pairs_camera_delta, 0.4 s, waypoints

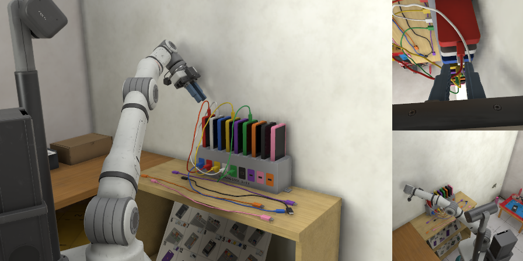R 17 -121 1519, 59 80 -14, 57 -29 77, 19. Camera 532, -4 -97 -24

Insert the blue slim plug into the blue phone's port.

position x=+0 y=-22 z=-30 rotation rx=+5.5 ry=-0.9 rz=-4.4
